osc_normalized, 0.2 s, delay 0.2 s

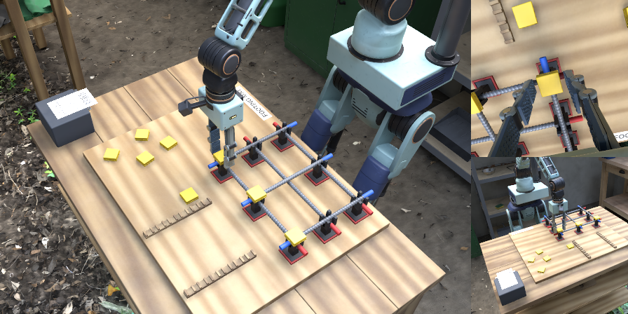R 544 23 951, 0 0 -100, -1 -100 0, 48. Base. Camera 1027 765 1893, -39 -55 -73, -82 57 0

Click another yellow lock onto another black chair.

[0.014, -0.013, 0.079, 0.000, 0.000, 0.000, 0.30, 0.000, 0.000, 0.000]
